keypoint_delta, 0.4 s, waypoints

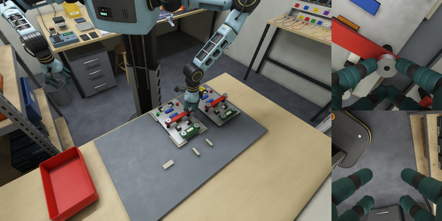R -525 524 656, -3 100 9, -93 0 -37, 31, tips 19 -23 131, 19 24 131, -19 24 131, -19 -23 131. L 130 630 569, 9 100 -3, 40 -1 92, 17, tips 19 16 130, 19 -17 130, -19 -5 130, -19 4 131. Base. Camera 716, -1 75 66, 100 1 0

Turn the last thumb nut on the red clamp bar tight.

R500500500504500501496500498t500499500i500500500m500500500r500501500 L500500498494499481499499512t499474487i501540472m500538468r500462468 B500500500
